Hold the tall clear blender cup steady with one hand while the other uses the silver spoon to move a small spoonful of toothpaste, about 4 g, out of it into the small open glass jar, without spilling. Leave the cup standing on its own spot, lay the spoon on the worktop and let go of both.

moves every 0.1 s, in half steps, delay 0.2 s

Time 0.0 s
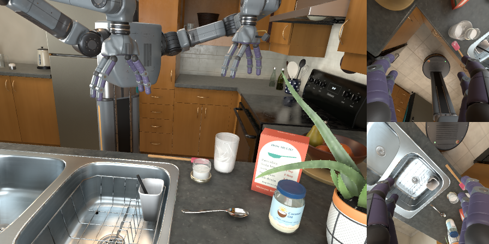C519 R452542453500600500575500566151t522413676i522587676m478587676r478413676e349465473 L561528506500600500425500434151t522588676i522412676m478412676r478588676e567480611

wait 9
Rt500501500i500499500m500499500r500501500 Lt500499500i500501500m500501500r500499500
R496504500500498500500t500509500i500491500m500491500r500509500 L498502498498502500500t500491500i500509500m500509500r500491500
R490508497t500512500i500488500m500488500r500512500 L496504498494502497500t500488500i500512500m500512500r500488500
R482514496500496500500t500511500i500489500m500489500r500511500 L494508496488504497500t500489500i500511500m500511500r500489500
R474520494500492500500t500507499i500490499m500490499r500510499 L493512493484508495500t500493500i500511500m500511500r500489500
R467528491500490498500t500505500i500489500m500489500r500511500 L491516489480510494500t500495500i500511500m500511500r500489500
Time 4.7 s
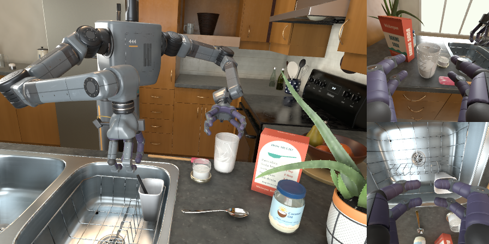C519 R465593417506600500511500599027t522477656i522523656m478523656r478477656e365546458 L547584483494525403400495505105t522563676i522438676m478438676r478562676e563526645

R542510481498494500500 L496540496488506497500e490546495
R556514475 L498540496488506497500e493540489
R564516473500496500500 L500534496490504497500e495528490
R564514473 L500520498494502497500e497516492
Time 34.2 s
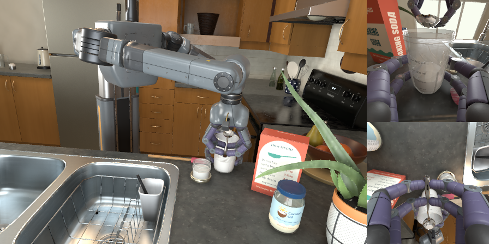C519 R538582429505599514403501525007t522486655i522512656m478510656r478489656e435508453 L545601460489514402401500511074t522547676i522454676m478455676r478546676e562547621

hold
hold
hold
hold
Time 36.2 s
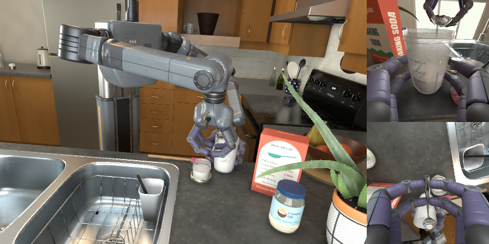C519 R527581425507599513408501539007t522486655i522512656m478510656r478489656e422507448 L545601460489514402401500511074t522547676i522454676m478455676r478546676e563547621

R437512483500524500500
R441516485502524502500e444498493
R445522487500524502500e448498496
R453526490496522500500e450498498
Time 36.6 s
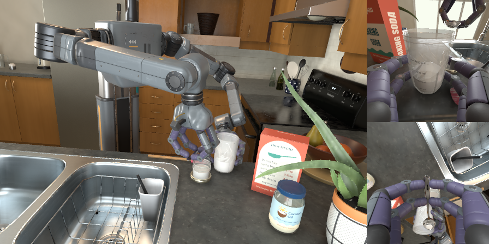C519 R511583421510599511418501558007t522486655i522512656m478510656r478489656e406506445 L545601460489514402401500511074t522547676i522454676m478455676r478546676e563547621

R456528494492518501500
R464522497486514503500
R474516498482512504500
R482512500480510504500
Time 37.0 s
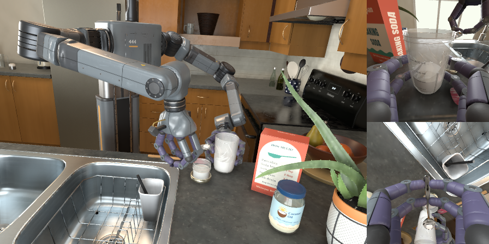C519 R501588419510599505428504570007t522486655i522512656m478510656r478489656e395506444 L545601460489514402401500511074t522547676i522454676m478455676r478546676e563547621

R488508503482506504500
R494504503486504503500
R496502502490502501500
hold
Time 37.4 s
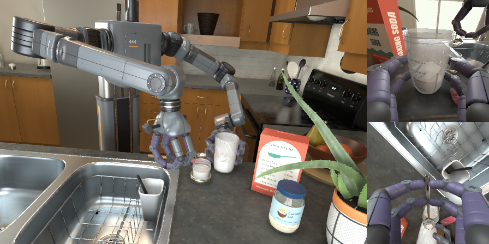C519 R497591418507599490433512573007t522486655i522512656m478510656r478489656e390504444 L545601460489514402401500511074t522547676i522454676m478455676r478546676e563547621

R500500500
hold
hold
hold
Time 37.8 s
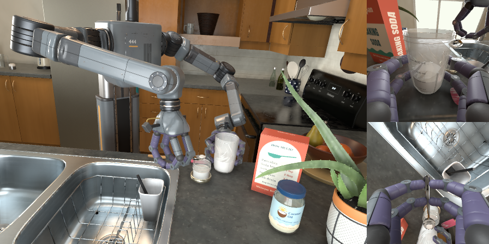C519 R497591418507599486433515573007t522486655i522512656m478510656r478489656e390503445 L545601460489514402401500511074t522547676i522454676m478455676r478546676e562547621

hold
R500500500500502500500
R500498500
R500494502494500501500
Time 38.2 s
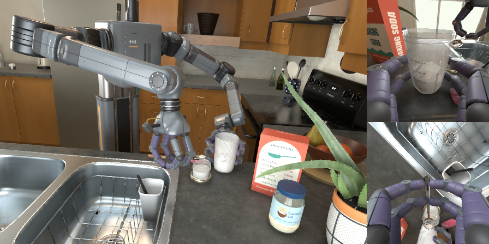C519 R497591418507599487433515573007t522486655i522512656m478510656r478489656e390503445 L545601460489514402401500511074t522547676i522454676m478455676r478546676e562547621

R500490502488500501500
R501482506478500502500
R501476510470500503500
R503472514465500505500
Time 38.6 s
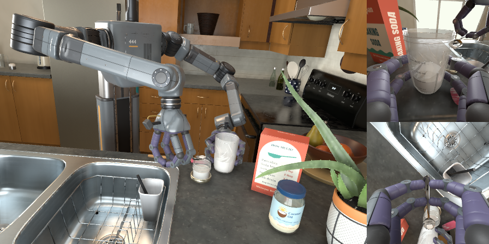C519 R496590418506598480434519573007t522486655i522512656m478510656r478489656e390502445 L545601460489514402401500511074t522547676i522454676m478455676r478546676e562547621

R501472514463500505500
R503472516463500505500
R502476518463500507500
R502478520463500507500
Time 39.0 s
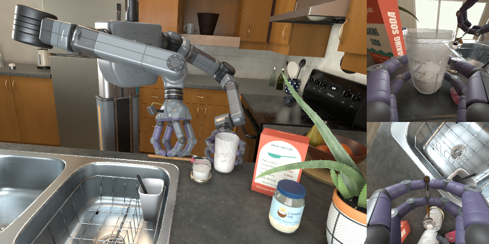C519 R497584420503591458433533566007t522486655i522512656m478510656r478489656e392496445 L545601460489514402401500511074t522547676i522454676m478455676r478546676e562547621

R502478524463500505500
R502476526463500505500e551470510
R504476526463502505500e559474511
R504478528463502505500
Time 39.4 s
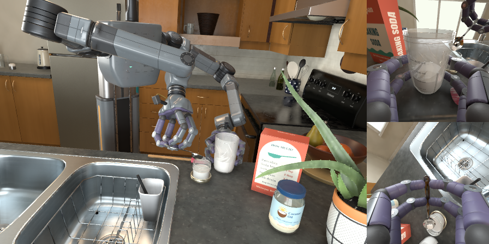C519 R497579423500575434431548554007t522486655i522512656m478510656r478489656e400491446 L545601460489514402401500511074t522547676i522454676m478455676r478546676e562547621

R503484530463500505500
R503484532461500505500
R503486532461500507500
R505488535463500507500
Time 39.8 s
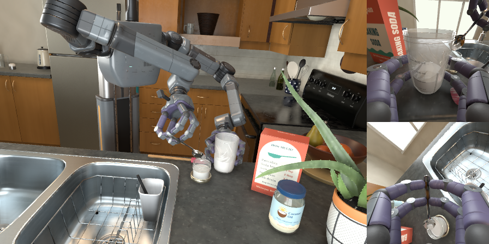C519 R498572430498551414429560537007t522486655i522512656m478510656r478489656e413487449 L545601460489514402401500511074t522547676i522454676m478455676r478546676e562547621

R505492537463502505500e589490538
R505494537463502505500e600480553
R505494535463500505500e601480563
R503498530468500503500e591488564
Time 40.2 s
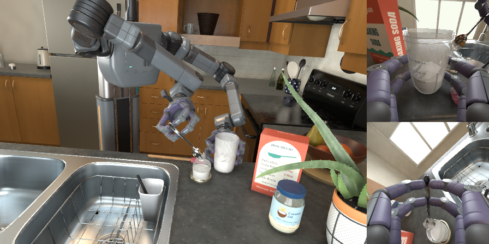C519 R499570436496528404427565522007t522486655i522512656m478510656r478489656e430486455 L545601460489514402401500511074t522547676i522454676m478455676r478546676e562547621

R502498524474502504500e581486567
R501498516484502503500e556488553
R501500508492500501500e528492528
R500500500500500500500e507496509
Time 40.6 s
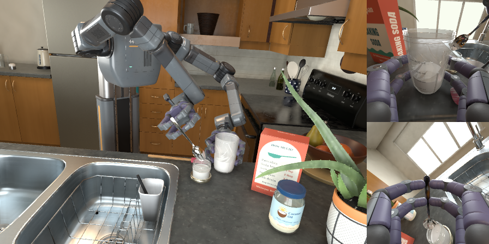C519 R500568443496503400425566505007t522486655i522512656m478510656r478489656e451482469 L545601460489514402401500511074t522547676i522454676m478455676r478546676e562547621

R499500494506502499500
R497498486514502497500
R496498478524500498500
R494500471530500497500
